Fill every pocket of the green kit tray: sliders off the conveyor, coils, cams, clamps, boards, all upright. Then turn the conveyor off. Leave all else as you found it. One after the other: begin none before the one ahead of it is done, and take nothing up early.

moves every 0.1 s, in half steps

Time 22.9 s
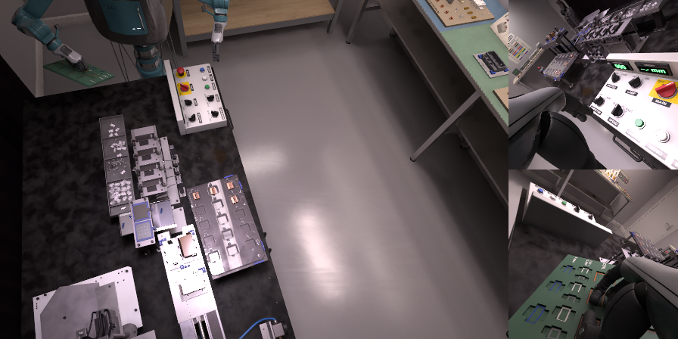C563 R315808533500600500591500458005t517532607i520559610m507545563e247789587 L472803568500600500506500600096t515512623i521394624m504394625e469797649

R499512484
R498516480
R496522479
R498528477
R498538477
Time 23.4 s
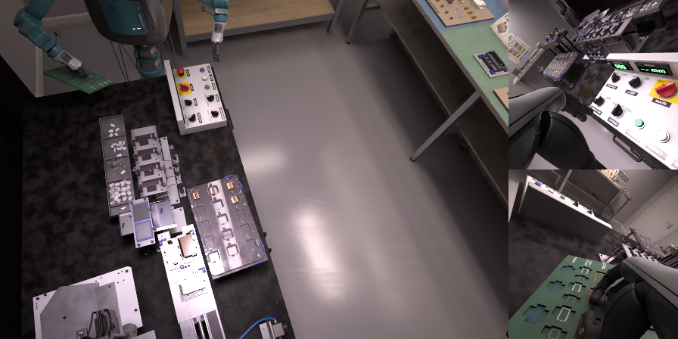C563 R315814527500600500591500458005t517532607i520559610m507545563e249790586 L472803568500600500506500600096t515512623i521394624m504394625e469797649

R496546479
R496552479
R498556483
R499560487
R499560490
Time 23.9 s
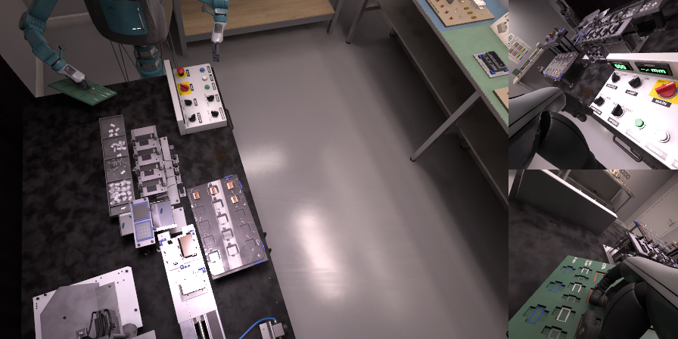C563 R314827522500600501591500458005t517532607i520559610m507545563e253795587 L472803568500600500506500600096t515512623i521394624m504394625e469797649

R499556493
R499552496
R500544497
R500538500
R500532500
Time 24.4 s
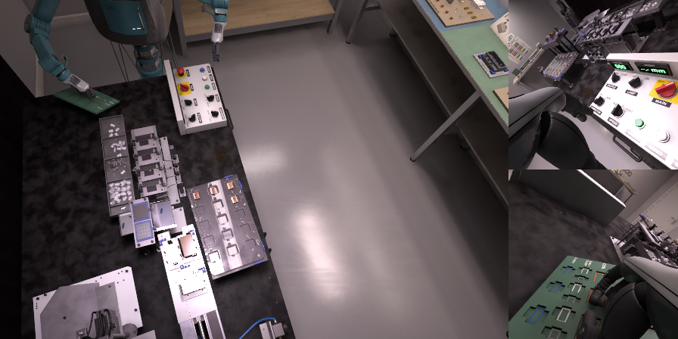C563 R314842521500600500591500458005t517532607i520559610m507545563e255799590 L472803568500600500506500600096t515512623i521394624m504394625e469797649

R500526500
R500520500
R500516500
R500516500
R500516500
